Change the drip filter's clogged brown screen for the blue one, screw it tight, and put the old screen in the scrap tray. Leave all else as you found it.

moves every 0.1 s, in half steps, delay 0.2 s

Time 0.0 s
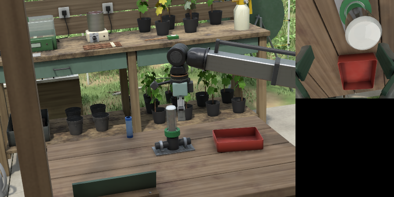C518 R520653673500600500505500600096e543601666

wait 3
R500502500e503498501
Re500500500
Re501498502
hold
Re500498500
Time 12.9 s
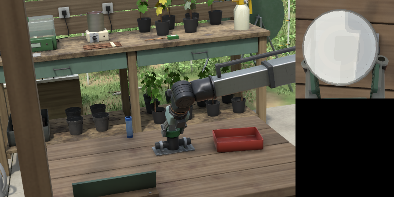C518 R511670678477581554592500538056e548621649

R502500504500390500500
R502500504500398500500
R502500504500402500500
R500500504500406500500
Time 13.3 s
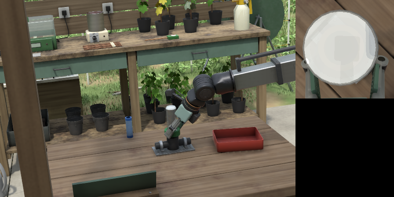C518 R511670678448581527546500589056e566620662

R499500503500406500500
R499500503500400500500
R499500503500394500500
R499500503500386500500
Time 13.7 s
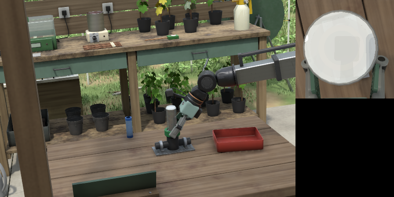C518 R511670679441581496493500600056e569620678

R499500503500376500500
R496500502500368500500
R496500502500364500500
R496500502500362500500
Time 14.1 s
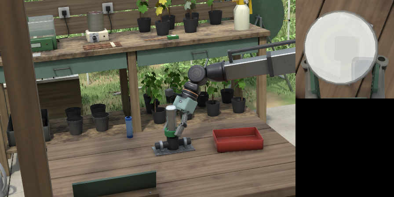C518 R511670679455581462436500577056e561620695

R496500502500360500500
R496500500500360500500
R497500499500362500500
R497500499500374500500
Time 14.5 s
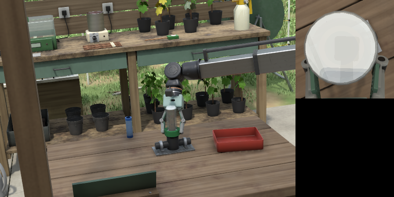C518 R511670679494581441400500510056e538620706

R497500499500394500500
R497500499500426500500
R498500501500460500516
hold
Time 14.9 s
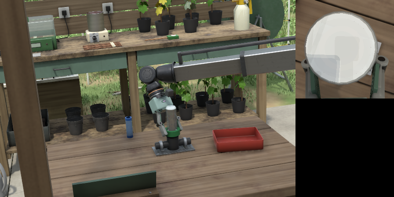C518 R510670679534581452419500441056e515621701

hold
hold
hold
hold
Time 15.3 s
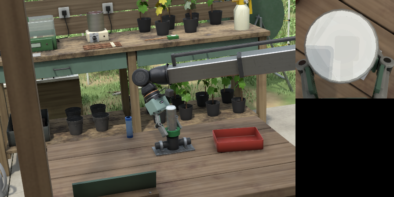C518 R510670679542581459430500428073e511621698

R500498500500504500500
R500498500500524500500
R502500499500552500500
R503500501500588500500
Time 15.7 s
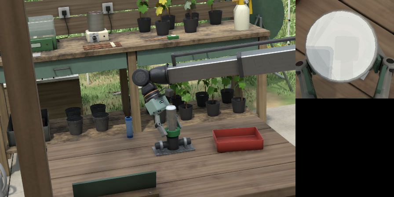C518 R510670679542581459430500429073e511621698

R503500501500614500500
R504500503500632500500
R504498500498638501500
R504498500498642501500
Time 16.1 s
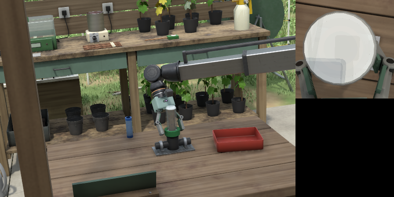C518 R510670679517581445405500470073e522620704

R504498500498642501500
R502500499498644501500
R502498499499642503500
R502498499501632502500
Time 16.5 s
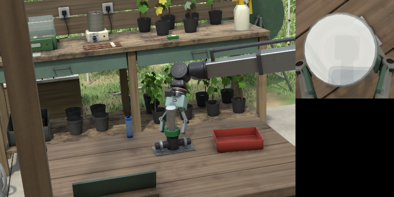C518 R511670679473581449412500547073e547620703

R502496499501620502500
R501498497501610502500
R500498496501604502500
R500498496501600502500
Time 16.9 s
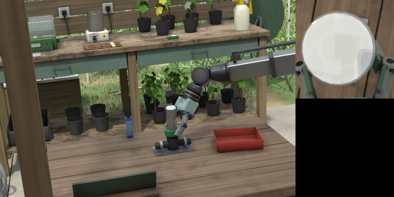C518 R511670679446582480466500594073e566620688

R498498496499598503500
R498498496499600503500
R499498498501602502500
R499498498501610502500
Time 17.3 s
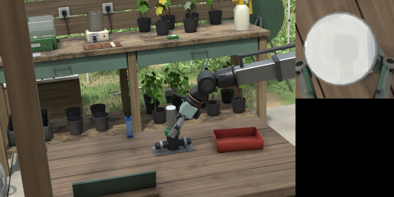C518 R512670678443582509515500599073e569619672

R497498499503620501500
R496498500503630501500
R496498500503638501500
R496498500503642501500
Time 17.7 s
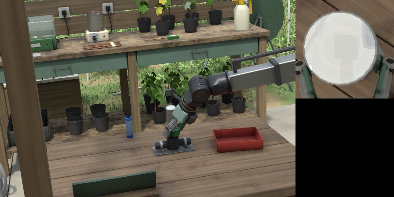C518 R511670678461582543574500567073e560620656

R497498499503644501500
R497498499502644499500
R497498499500644500500
R496498502499632498500
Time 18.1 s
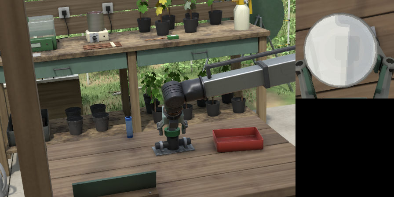C518 R511670678503581558600500495073e537620647

R498498501499612498500
R498500501501580497500
R500500500501546497500
R500500500499520498460
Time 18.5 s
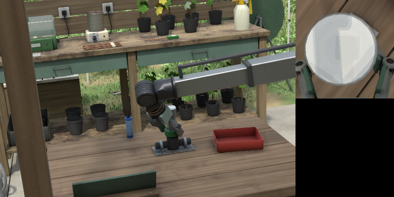C518 R510670678540581542572500431073e514620653

R500500500500508500460
R500500500500502500460
R500500500500500500460
R500500500500500500460
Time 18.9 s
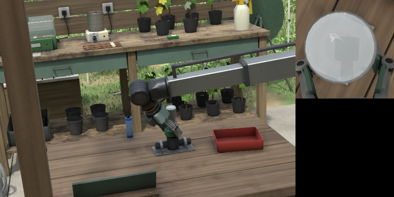C518 R510670678546581536562500421064e509621658

R500500500500500500490
R500500500500500500490
R500500500500500500490
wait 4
R500500500500474500500
R502500499500446500500
R502500499500410500500
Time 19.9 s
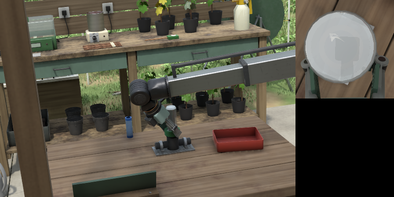C518 R510670678546581537562500421057e509621658

R502500499500386500500
R502500499500368500500
R503500501499362498500
R503500501499358498500
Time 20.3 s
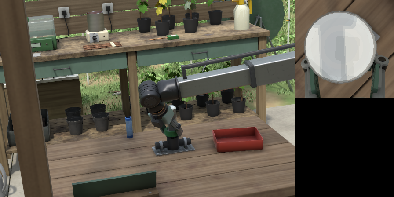C518 R510669678528581552588500453057e519620650

R503500501500360500500
R503500501500360500500
R503500501500364500500
R502500504500374500500
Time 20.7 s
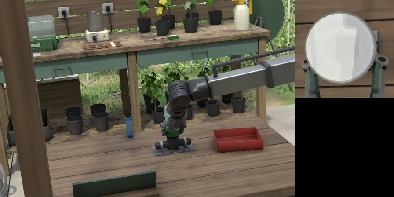C518 R511669678483581556596500529057e545620648

R502500504500386500500
R502500504500396500500
R500500504500400500500
R499500503500402500500
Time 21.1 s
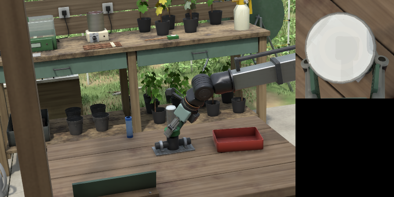C518 R511669678450581530551500586057e565619661

R499500503500402500500
R499500503500400500500
R499500503500398500500
R499500503500390500500
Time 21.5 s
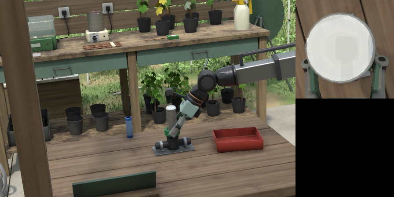C518 R511669679442581498497500600057e569619677

R499500503500378500500
R496500502500368500500
R496500502500362500500
R496500502500358500500
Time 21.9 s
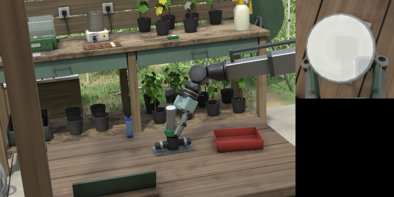C518 R511669679453581465440500580057e562619694

R496500502500358500500
R496500500498358501500
R497500499498358501500
R497500499498368501500
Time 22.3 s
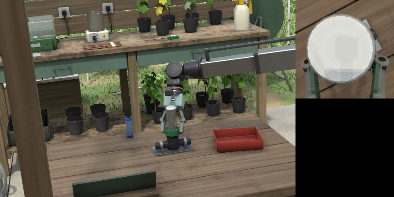C518 R511669679492581442401500514057e540620706

R497500499497388499500
R497500499497420499500
R498500501499454498500
R500500500499480498515
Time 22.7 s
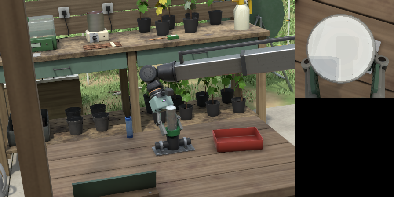C518 R510669679533581452418500443057e516620701

hold
hold
hold
hold
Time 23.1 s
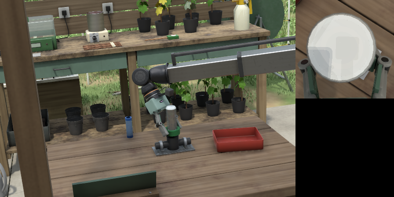C518 R510669679542581460431500428072e511620698

hold
R500500500500526500500
R500500500500554500500
R503500501501590502500
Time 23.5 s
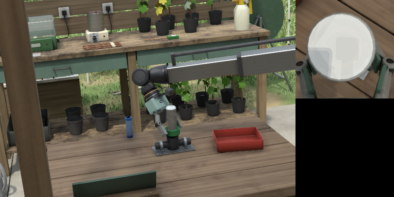C518 R510669679542581459430500428072e510620698

R503500501501614502500
R504500503498632501500
R503498501498640501500
R503498501498642501500
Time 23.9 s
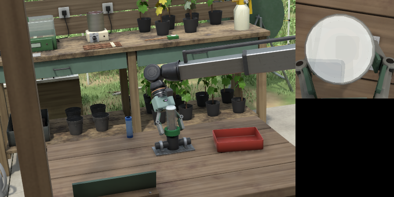C518 R511669679518582445405500470072e522620704

R504498500498642501500
R504500500498642501500
R504498498499640503500
R502498499501632502500
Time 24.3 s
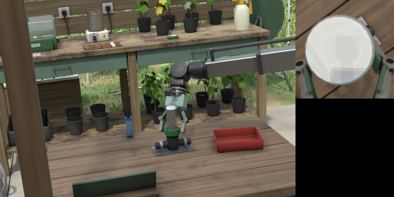C518 R511669679473581449412500547072e547620704

R501496497501620502500
R501498497501610502500
R500498496501604502500
R500498496501600502500
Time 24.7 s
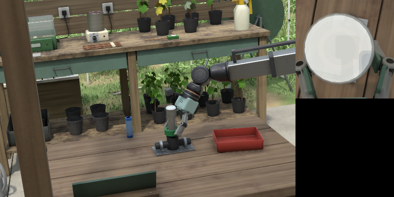C518 R511669679446582480466500594072e566619688

R498498496499600503500
R499498498499600503500
R499498498501602502500
R497498499501610502500
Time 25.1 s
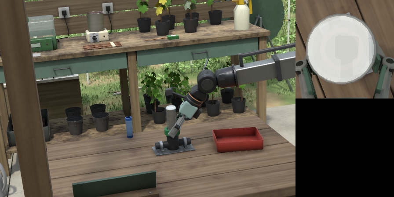C518 R511669678444582512522500598072e569619672

R497498499503620501500
R496498500503630501500
R497498499503638501500
R497498499503642501500
